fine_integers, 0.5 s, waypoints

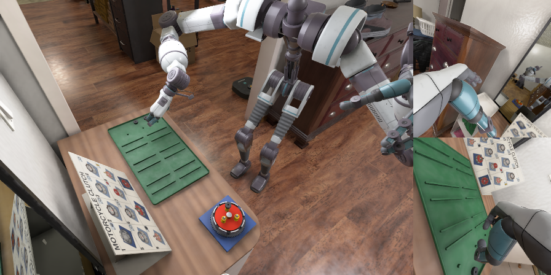R 621 -368 87, 12 -46 -88, 97 26 -1, 17, tips 24 32 134, 26 85 135, 9 54 93. L 598 407 558, 67 -50 -54, -64 -76 -9, 119, tips 21 13 152, 30 -130 154, 6 -130 154. Base. Camera 1135 363 899, -54 -41 -73, -64 76 5
62075,-36845,8663,16514,21616,-4274,1702,2450,3210,13351,2556,8461,13515,881,5441,9289,59779,40745,55759,23795,-9319,13442,11900,2137,1349,15195,2994,-12956,15361,580,-13007,15449,0,0,0

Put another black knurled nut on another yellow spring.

59472,-47989,5928,18034,19604,-5001,1725,2455,3201,13352,2554,8466,13510,882,5443,9302,59789,40752,55740,23816,-9314,13432,11900,2134,1348,15194,2994,-12955,15362,580,-13005,15450,-1,0,1
